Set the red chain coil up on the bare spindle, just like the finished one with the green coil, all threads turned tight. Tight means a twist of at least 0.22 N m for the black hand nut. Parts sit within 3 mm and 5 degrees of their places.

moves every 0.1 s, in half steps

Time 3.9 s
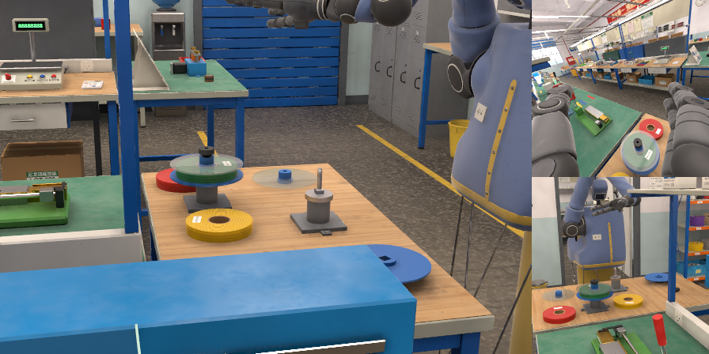C517 R495527702417507555555529578153t500408677i515590678m485590678e618446713

R504498497
hold
hold
hold
R503496499
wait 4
R505498496t500501500i500499500m500499500
R509506491501498498500t500509500i500491500m500491500
R516516484503494495500t500512500i500488500m500488500
R531530469505488487500t500511499i500489499m500489499
R540544456506482481500t500508499i500490499m500490499
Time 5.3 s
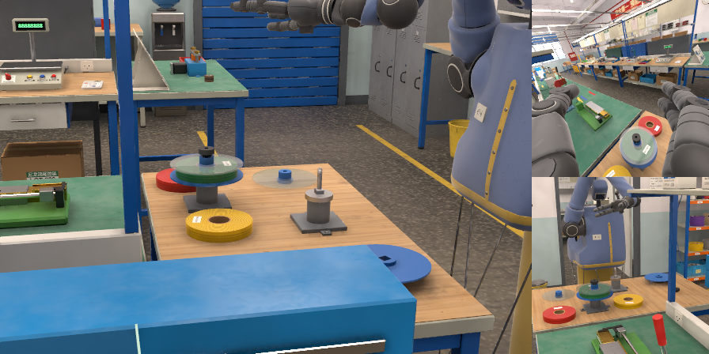C517 R498531699415510552553525581136t500420677i515578678m485578678e618446713

R547558446508478477500t500506500i500489500m500489500
R549564443509474475500t500506500i500488500m500488500e503494515
R550564441508474473500t500506500i500488500m500488500e500492521
R549562443508474473500t500507500i500488500m500488500e492492527
R548560444509474471500t500508500i500488500m500488500e485492533
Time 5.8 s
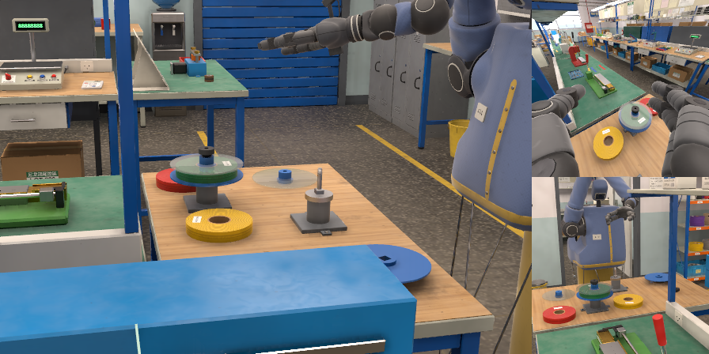C517 R511548684409526534537508593108t500430677i515560678m485560678e620444718

R546560445509474471500t500509500i500488500m500488500e478494536
R545556447509474471500t500509500i500488497m500488497e446500550
R544556449509474471500t500509500i500488492m500488492e418508558
R540556451508474473500t500510500i500491491m500491491
R538556450508472473500t500510500i500495493m500495493
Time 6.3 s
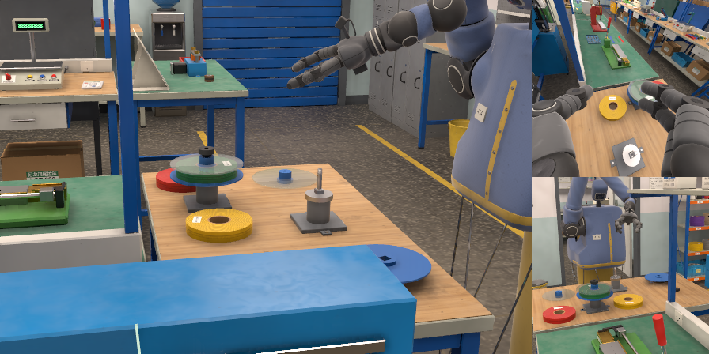C517 R521563671412544517516493598077t500443677i515542673m485542673e608444727

R544554449509472471500t500511496i500497495m500497495
R543552450509474471500t500512489
R540552451508474473500t500508495i500498498m500498498e436518529
R539554449508474473500t500507502i500494497m500494497e407534534
R538554450509474471500t500500499i500501500m500501500e404540530
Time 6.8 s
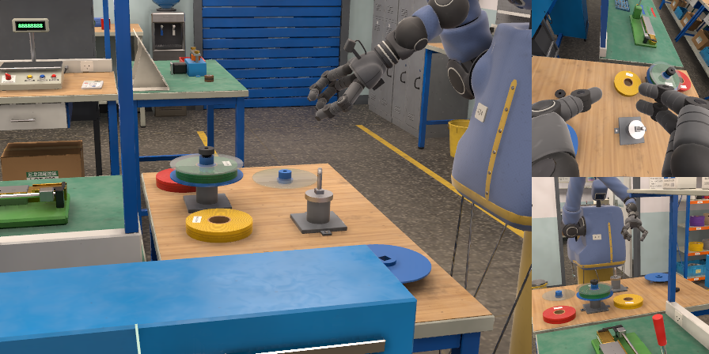C517 R534580656425566501486483598054t500460671i515536665m485536665e592449734

R536556451509474471500t500503496i500499500m500499500
R538552450508474473500t500507494i500497499m500497499
R542554448508474473500t500500496i500502500m500502500
R542554448508474473500t500497497
R540556447509474471500e445540493
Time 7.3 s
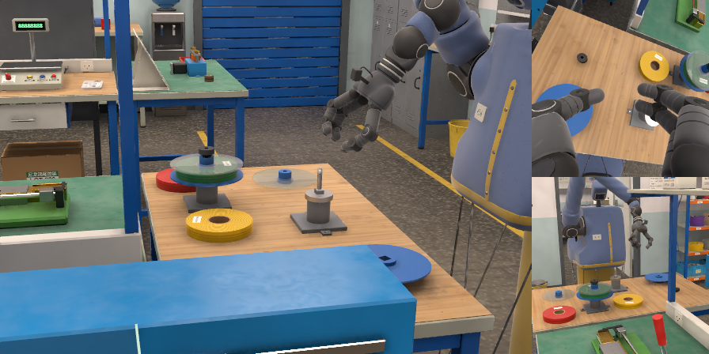C517 R543594644443582493462481590050t500464666i515535665m485535665e576458734

R540558447509472471500e446542487
R541558445508472473500
R541560445508474473500
R543562441508474473500
R547566439508474473500
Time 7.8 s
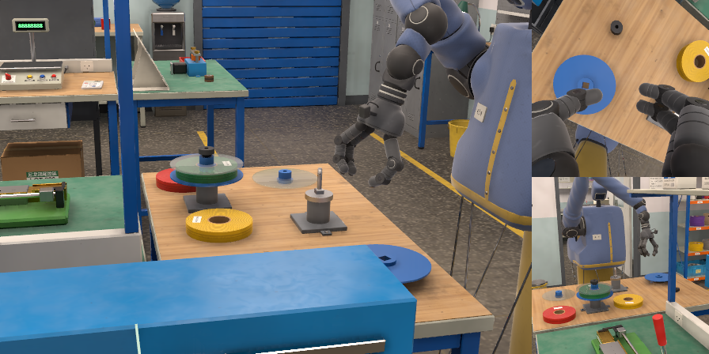C517 R556613628470595490435487574055t500460664i515538665m485538665e563471726

R547566439508474473500e457562449
R545566442508476473500e463562446
R543566446506478476500
R535560456505482482500
R523552469504488488500
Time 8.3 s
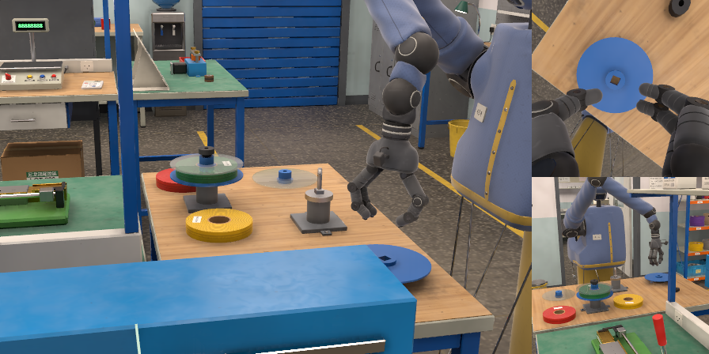C517 R567631614493600494419498558055t500460664i515538665m485538665e555486711

R513542484501494494500
R507534495
R503518499
R502506501
hold
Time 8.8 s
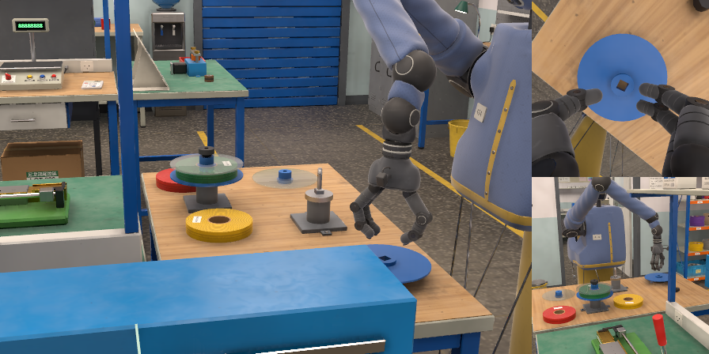C517 R569638612496600495417500556055t500460664i515538665m485538665e552492707

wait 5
R504498500
hold
hold
hold
R500504500
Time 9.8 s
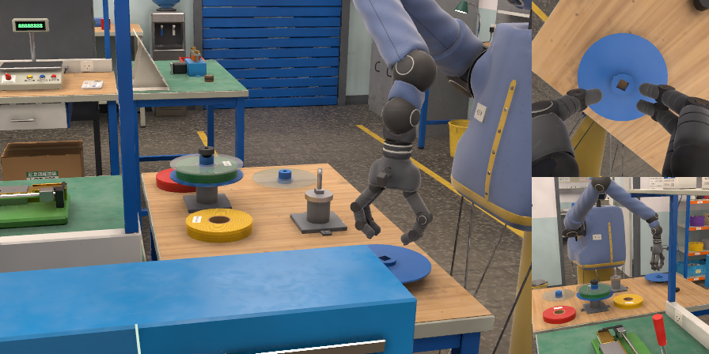C517 R569638612496600494417500556055t500460664i515538665m485538665e552492707

R497514501
R496526500
R497536501
R499540502
R502536501
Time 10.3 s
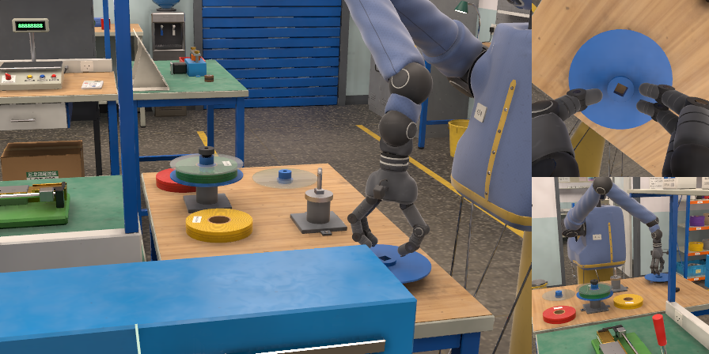C517 R568646612496600495417500556055t500460664i515538665m485538665e550497705

R503530499
R503524499
R503514499e498510492
R502506501e500504496
Re497506496
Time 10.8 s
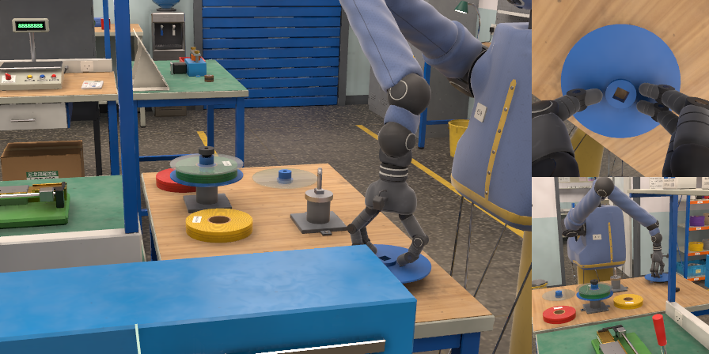C517 R568651612496600494417500556055t500460664i515538665m485538665e549499703

hold
Rm500501502
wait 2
Rt500500501
Rt500503498i500496495m500496496
Rt500512495i500488495m500488496
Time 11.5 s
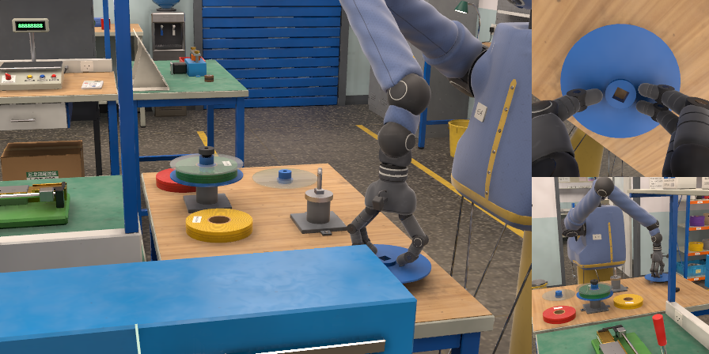C517 R568651612496600494417500556051t500462662i515535663m485535663e549500703

R503504499m500488496
Ri500491498m500491498
Rt500495503i500498498m500498498
Rt500497503i500496498m500497498
Ri500497498
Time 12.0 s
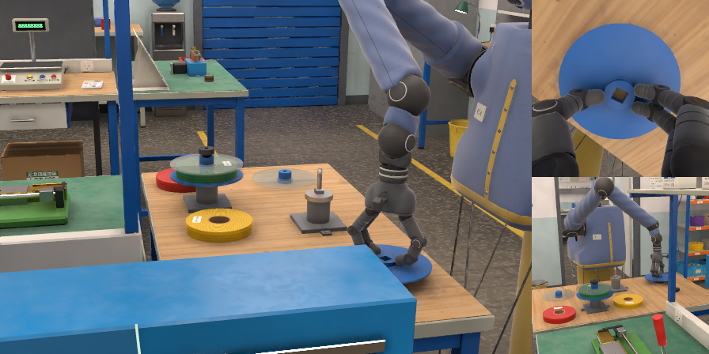C517 R568652612496600494417500556041t500465662i515528660m485528660e549500703

Rt500502498i500497499m500497499
Rt500504497
Ri500496499m500497499
Rt500504498m500496499
Rt500504498i500495499
R503496499m500495499
R503494499t500505498
R502488501t500506497i500494498m500495498
R502482501
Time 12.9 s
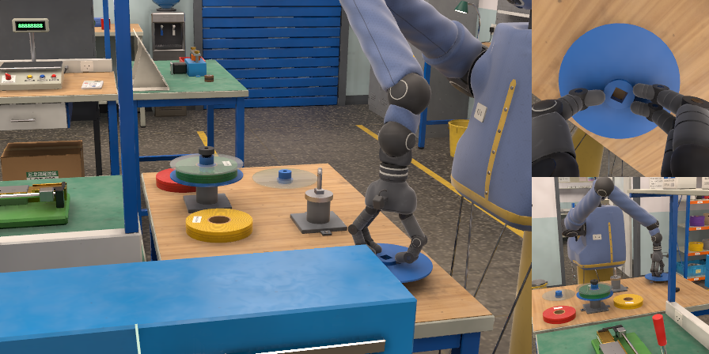C517 R568650612496600494417500556040t500465660i515528660m485527661e549499703

R500470504t500508497i500493498m500494498
R498456512500502500500
R489442533500504500500
R480436553500506500500
R474438570501510498500t500509496i500493497m500493498e496458582
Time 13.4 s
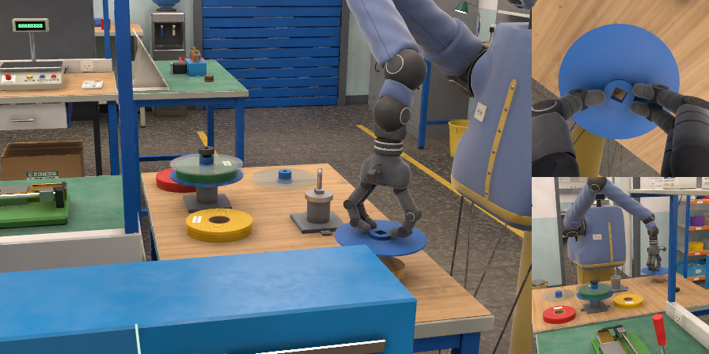C517 R565637620496600494419500559040t500465660i515528661m485527661e549491714

R471440580501512498500
R467446587500512500500
R468450589502510501500
R466454588503510499500
R467454587503512499500e503472595
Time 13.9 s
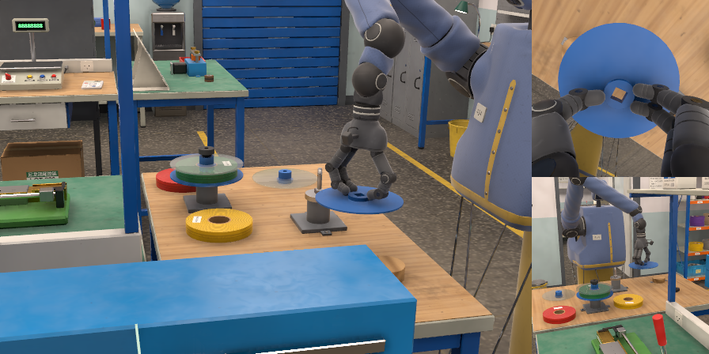C517 R555624644496600494426501567040t500465660i515528661m485527661e548482740

R466456588503512499500e508472595
R468454589503512499500e510476599
R467456591503512499500e512482600
R465458590502512501500e515484599
R465462590502512501500e516488597
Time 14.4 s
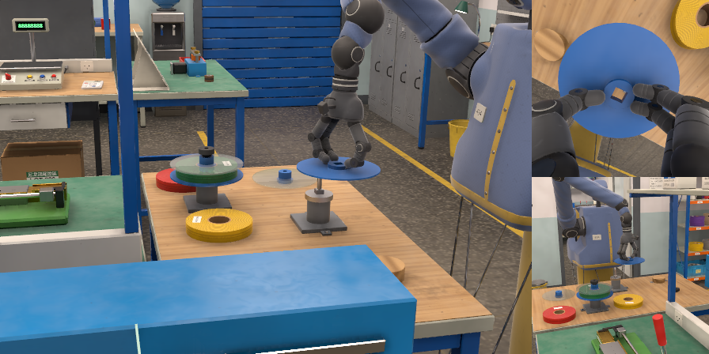C517 R545613668495600495434501575040t500465660i515528661m485527661e551475768

R466468588502512501500e516492593
R469482583503512499500e512500582
R472498573503510499500e506508569
R479518555502508501500e494516545
R487532536502506501500e485520524
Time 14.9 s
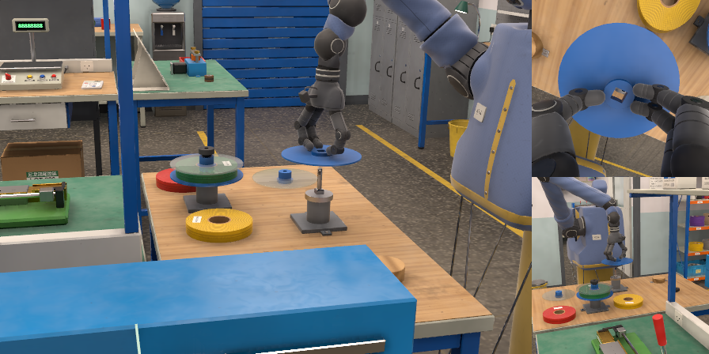C517 R537613688495600495441501581040t500465660i515528661m485527661e554476789

R496536516e482520504
R501530503
R504516497
hold
R503498499
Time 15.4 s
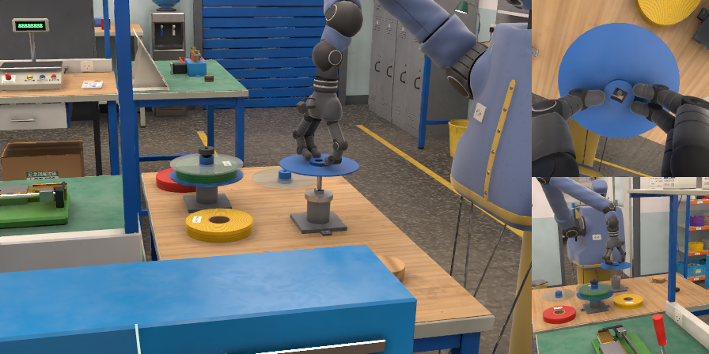C517 R537619689495600496442500581040t500465660i515528661m485527661e551479788

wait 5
R504496497
hold
hold
R504498497
hold
hold
R505504503500498500500
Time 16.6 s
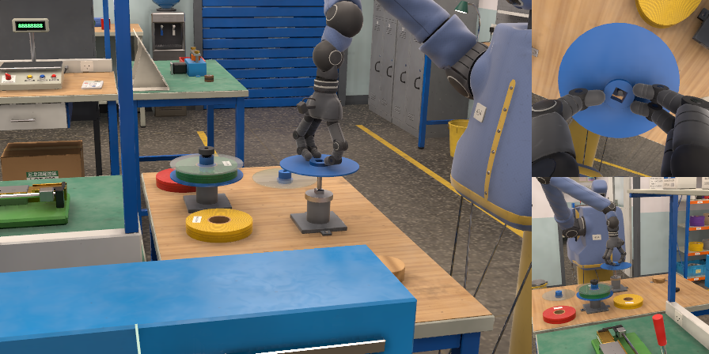C517 R537619689495600496442500581040t500465660i515528661m485527661e551479788

R508514507
R507528504
R504540500
R503548499
R503548499e474526486
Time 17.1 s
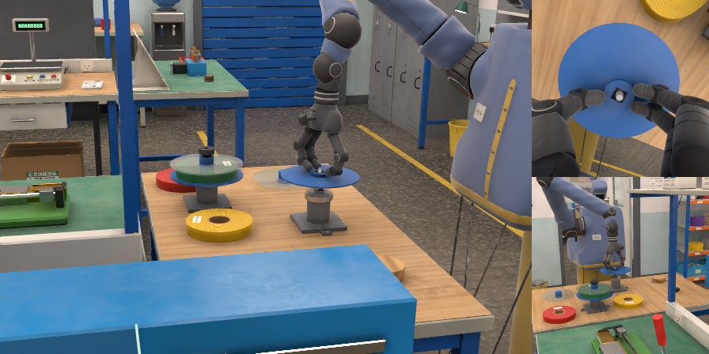C517 R537626690495600496441500581040t500465660i515528661m485527661e546484787

R503536499
R504522500
R504516500
R503514499
R501514498
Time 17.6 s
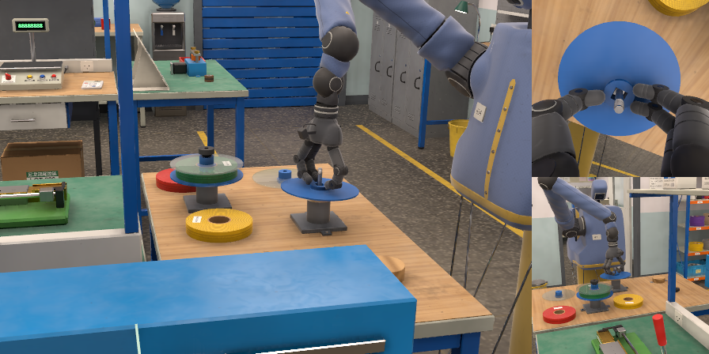C517 R538635690495600496441500581040t500465660i515528661m485527661e542488784

R503516499
R503510499
hold
R504502497
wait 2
R503502499t500504498i500496498m500497498
Rt500500501i500499500m500499500
Rt500499502i500502500m500502500
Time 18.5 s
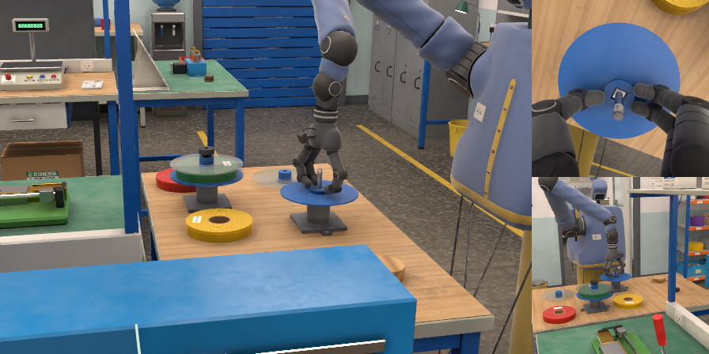C517 R537638690495600496441500581040t500465659i515528660m485527661e541489783

Rt500497505i500503500m500503500
Rt500496507i500505500m500505500
Rt500493508
Rt500495505
Rt500491505
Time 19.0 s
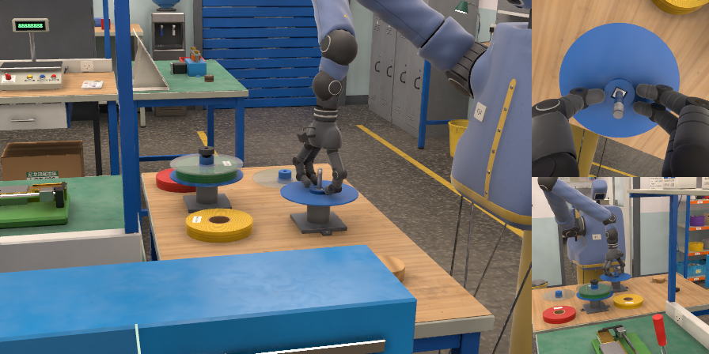C517 R538637690495600495441501581046t500464665i515533661m485532661e541489784

Rt500494502
Rt500496500
Rt500496499
Rt500493501
Rt500494500
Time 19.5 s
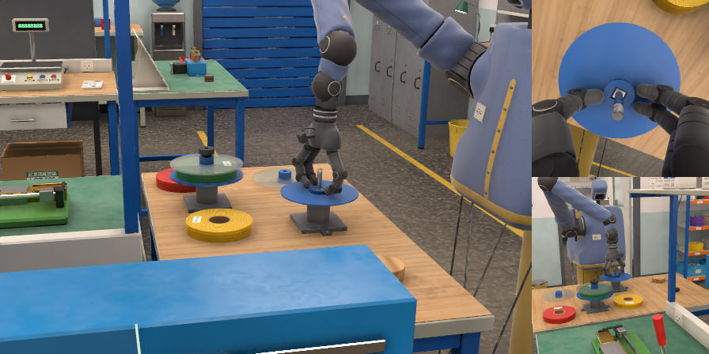C517 R537638690495600495441501581048t500462662i515533661m485532661e541490784

Rt500492502
Rt500495501
Rt500493502
Rt500496501
Rt500494502
Rt500498501
Rt500496502
Rt500499501
Rt500497502
Rt500499501
Rt500498502
Rt500500501
Rt500498502
Rt500500501
Rt500498502
Rt500500501
Rt500498502
Rt500500501
Rt500499502
Rt500500501
Rt500499502
Rt500500501
Rt500499502
Rt500500501
Rt500498502
Rt500500501
Rt500498502
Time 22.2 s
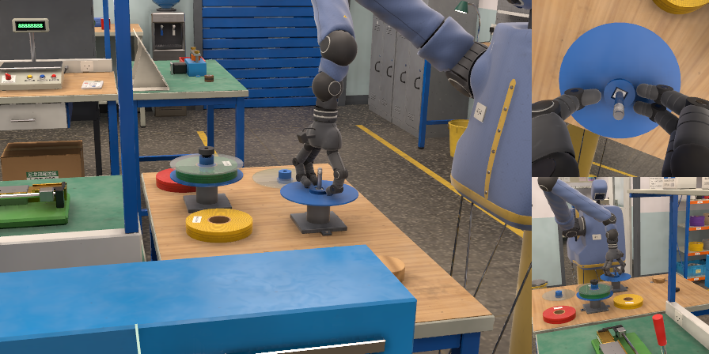C517 R538637690495600495441501581052t500459663i515533661m485532661e541490784

Rt500500501
Rt500498502
Rt500500501
Rt500498502
Rt500500501
Rt500498502
Rt500500501
Rt500498502
Rt500500501
Rt500498502
Rt500500501
Rt500498502
Rt500500501
Rt500498502
Rt500500501
R503496499t500498502
R503484499t500500501
R501460498t500498501e521476507
R500430500t500504499i500503502m500505502e537460520
R493408508501502503500t500505498
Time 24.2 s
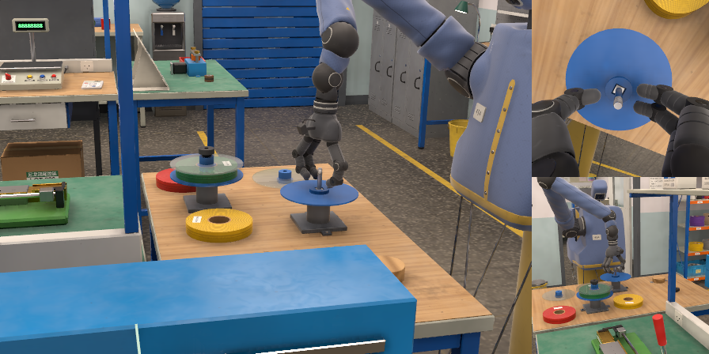C517 R537630690495600496441500581053t500458664i515534661m485533662e545484786

R478400520501508503500t500505497m500503501
R459408537500512504500t500502498
R443426551501518507500
R431444560501522507500e514514571
R425458566501524507500e505526571
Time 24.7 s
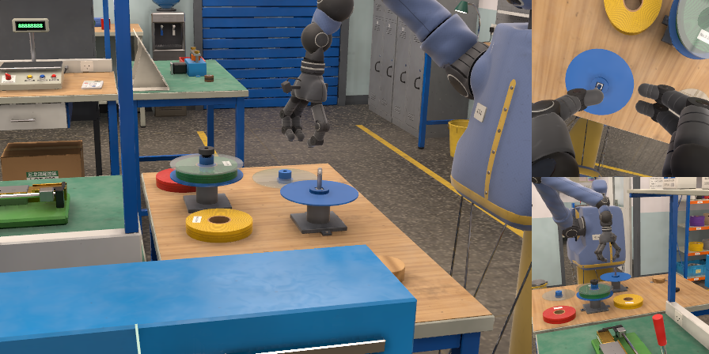C517 R525608701489599496452498588051t500463661i515536663m485536663e556479803

R422474572501526510500t500496507i500509513m500509513e494540570
R421482571501526512500t500484515i500513514m500513514e488546564
R420492573501526512500t500479513i500521511m500521511e493540555
R420496573502526513500t500475507i500522504m500522504e501526544
R420500573502528513500t500475502i500528502m500528502e502522535
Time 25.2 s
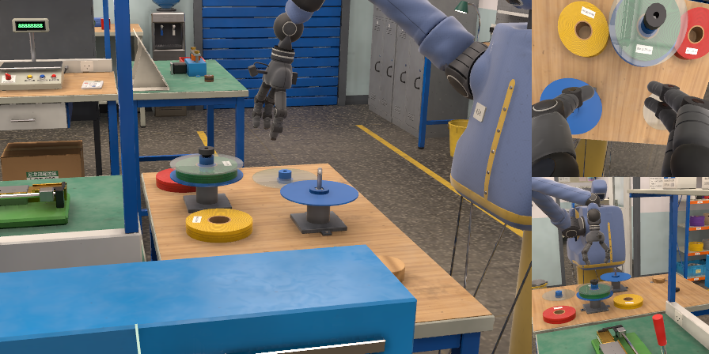C517 R502604721480598498474497597095t500441676i515558677m485558677e556488820

R420502573501528512500t500471500i500523501m500523501e501522532
R419506574501528512500t500480501i500524500m500524500
R419510574502528513500
R420514573502528513500t500497501
R421518571501526512500t500494499i500501500m500501500e491528520
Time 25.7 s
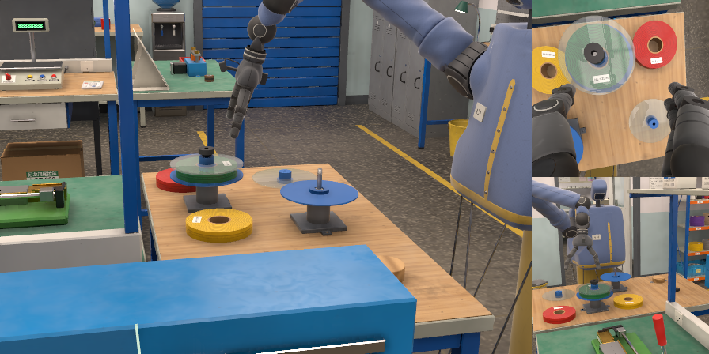C517 R480605740472596504500496600153t500412678i515591678m485591678e555494828

R420522573501526512500t500496499e489534521
R421526571500526513500e477560531
R423534570502526513500e472566530
R425544571502526513500e474554518
R430552562501522512500e477544508
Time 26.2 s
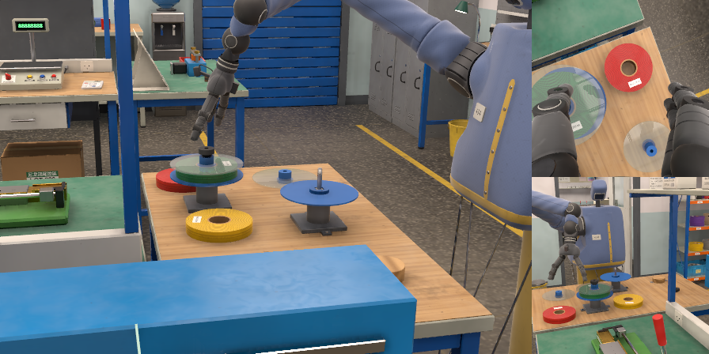C517 R458614760465593511524498597153t500408677i515590678m485590678e551506834

R438562555501520512500e472564514
R450570546501516510500e467580519
R465576536501512507500e469576515
R478574520500508504500e474576515
R490570510500504504500e475572512
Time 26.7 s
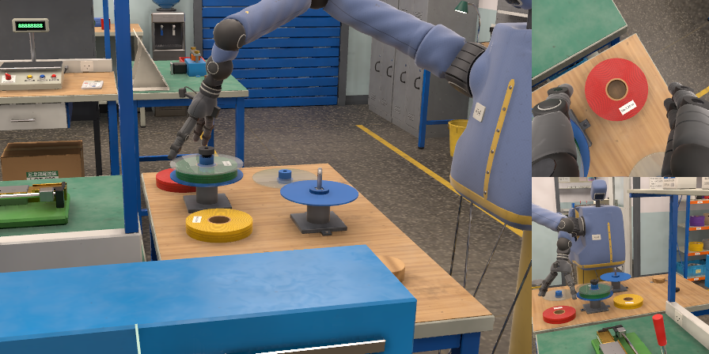C517 R445632771462591515537500593153t500408677i515590678m485590678e544522837

R497562505501502503500
R500546500
R503528499
R503512499
hold
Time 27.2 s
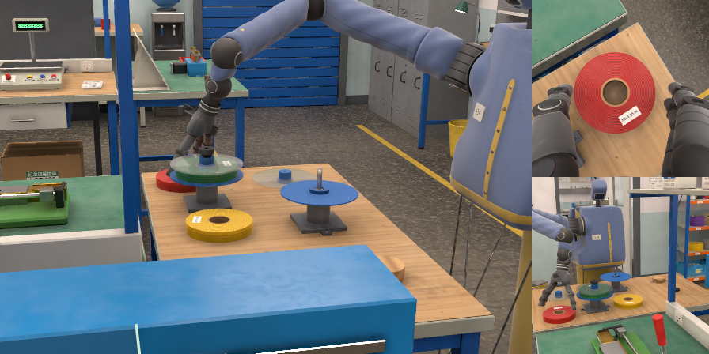C517 R444644772462591516538500593153t500408677i515590678m485590678e541530838

R503498499
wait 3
Rt500498499i500502499m500502499
Rt500491495i500509495m500509495
Rt500482488i500519489m500519489
Rt500478483i500524485m500524485
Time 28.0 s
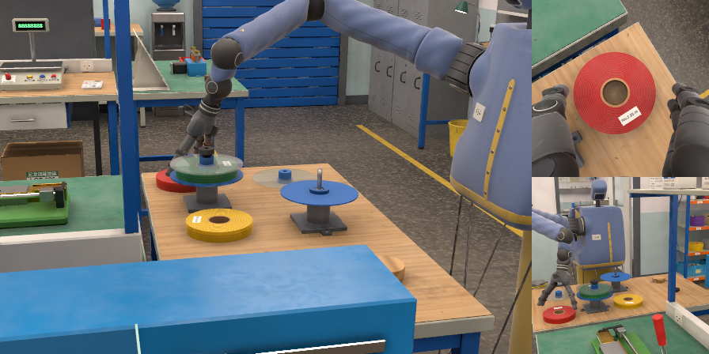C517 R444644772462591516538500593153t500399672i515599674m485599674e541530838

Rt500481484i500520486m500520486
Rt500489490
hold
Rt500499499
hold
R500500496t500509508i500490506m500490506
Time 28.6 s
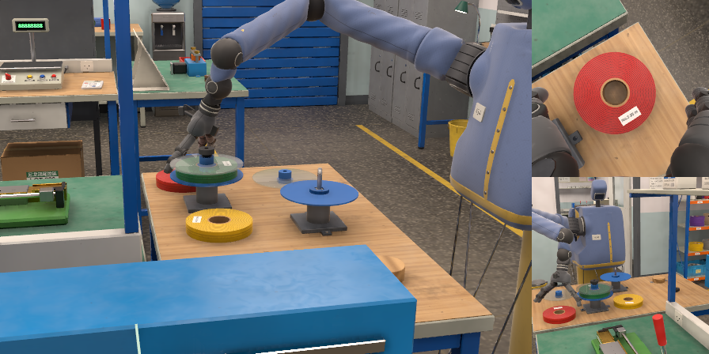C517 R444644772462591516538500593153t500381656i515619660m485619660e541530838

R499504493t500512511i500487509m500487509
R499514490t500511510i500488508m500488508
R497526489t500505504i500495503m500495503e485540499
R499532490t500503502i500497502m500497502e485550503
R502534496
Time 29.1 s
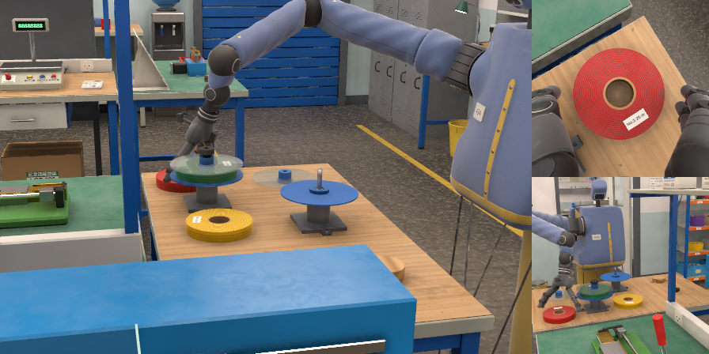C517 R443650770462591516538500593153t500393667i515606668m485606668e538536837

R503524499
R504514497
R504506497
hold
hold
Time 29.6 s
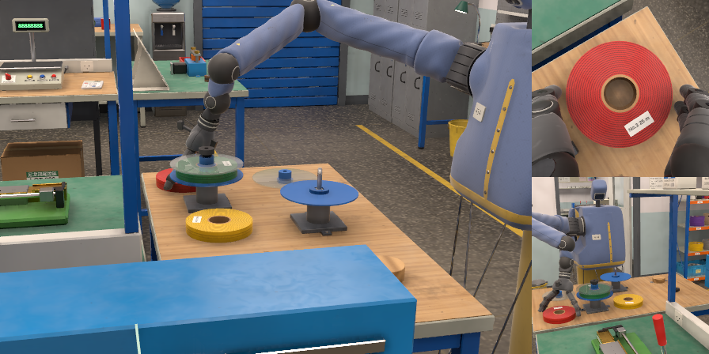C517 R443654770462591516538500593153t500394668i515605669m485605669e537539837

Rt500504503i500495503m500495503
Rt500512508i500487508m500487508
Rt500512508
Rt500513506i500489506m500489506
Rt500504501i500501499m500501499
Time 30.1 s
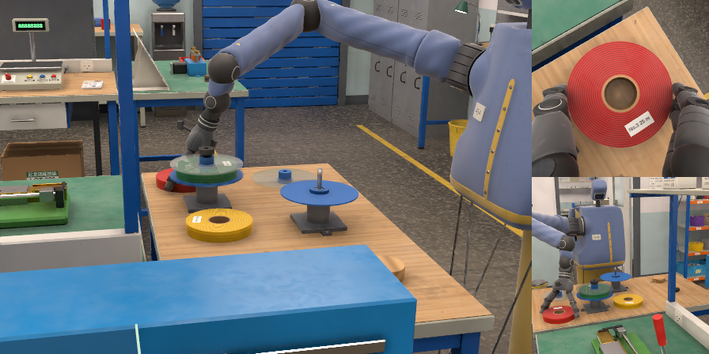C517 R443654770461591515538500593153t500404675i515593676m485594676e537539837

Rt500506502i500497501m500496501
Rt500513505i500490504m500489504
Rt500518507i500484506m500483506
hold
Rt500520507i500483506m500483506
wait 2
R502486501
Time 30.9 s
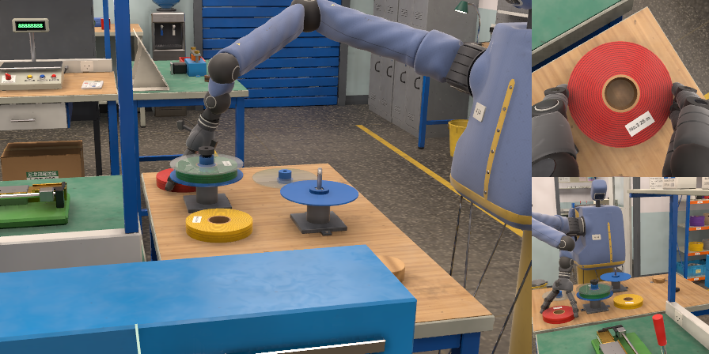C517 R443654770461591515538500593153t500406675i515593677m485592676e538539838

R503470506
R507444513
R511420517
R516402518502498501500
R522394514502496501500e532460524
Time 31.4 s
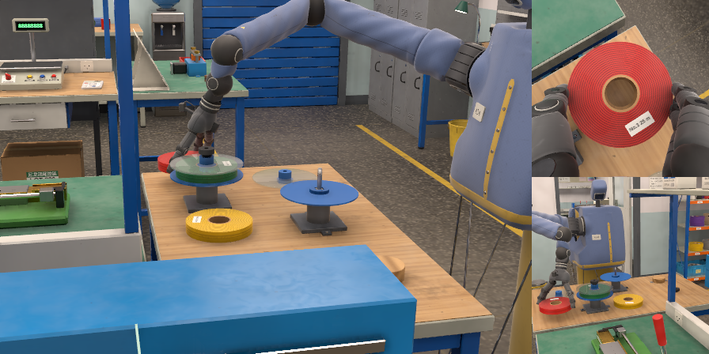C517 R444639774461591515537500593153t500406675i515592677m485592676e543533843

R533394502500492500500e536460526
R545398488501486498500e536464526
R559410471501478498500e534470525
R569424456501474498500e532474524
R576440443501472498500e526480519
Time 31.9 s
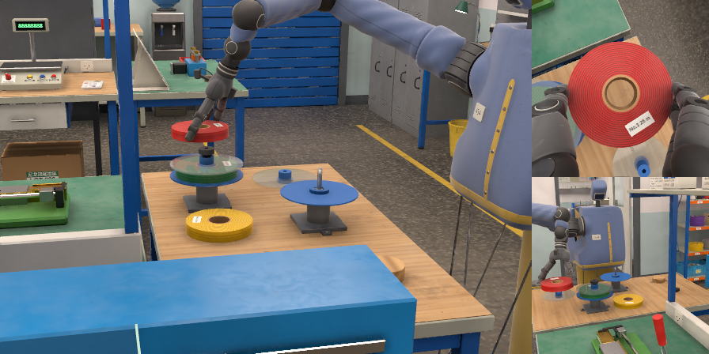C517 R457615770458591509522500598153t500406675i515592677m485592676e553523850

R580450436501468498500e523486517
R581462430500466500500e519490515
R581472426498466499500e515490510
R580478423499466497500
R580484423499464497500
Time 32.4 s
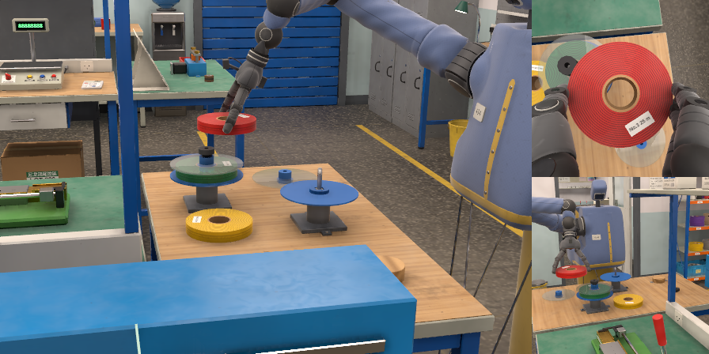C517 R476607754457590498495500600153t500406675i515592677m485592676e558518852

R582490420499464497500
R580492420498464499500e500494496
R581496419498464499500e498492492
R581498419499464497500e492496489
R579502418499464497500e488498484
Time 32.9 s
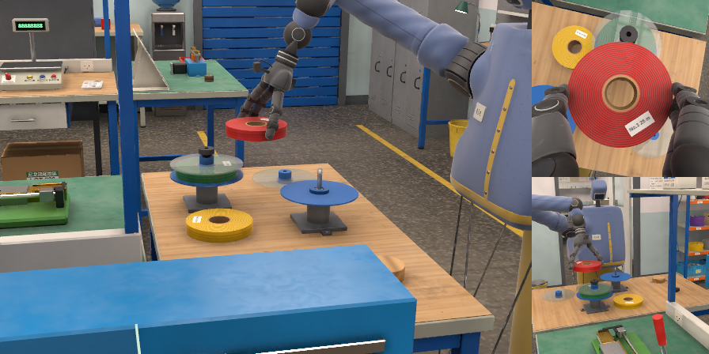C517 R498605733460590485464499593153t500406675i515592677m485592676e557515849

R577504417498464499500e485496481
R579506418498464499500e482496474
R579506418498464499500e480496473
R577508417498466499500e475498466
R576510418499466497500e472498460
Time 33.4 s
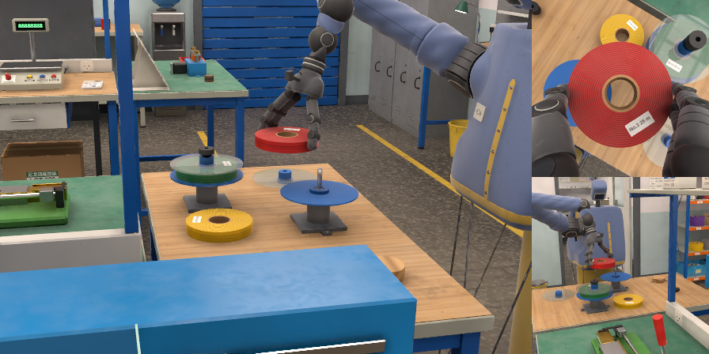C517 R520608710467590473434499575153t500406675i515592677m485592676e551511839

R573512419499468497500e471498457
R569512424498470499500e471500457
R560516435498474499500e473504462
R549520447498480499500e474510468
R532526467498488499500e478520481
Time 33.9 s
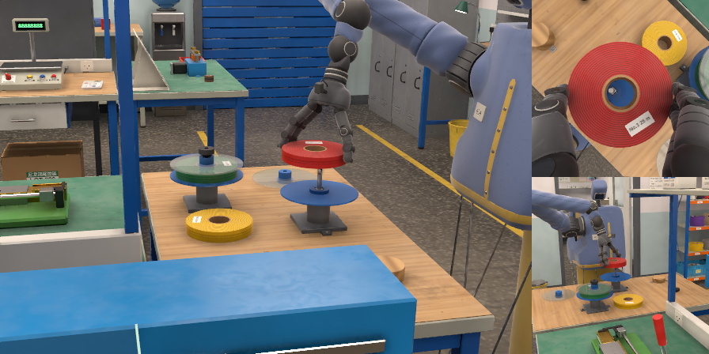C517 R536613692475591466418499557153t500406675i515592677m485592676e543508825

R518534483498492499500e481528492
R508548493e480536498
R505556498e478542499
R503548499e481540501
R503534499e487530502
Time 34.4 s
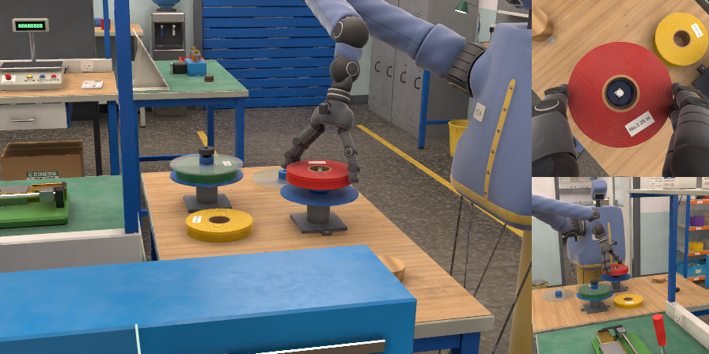C517 R538625690477591464416500554153t500406675i515592677m485592676e537516821

R505518498
R505504498
R503498499m500482506
hold
hold
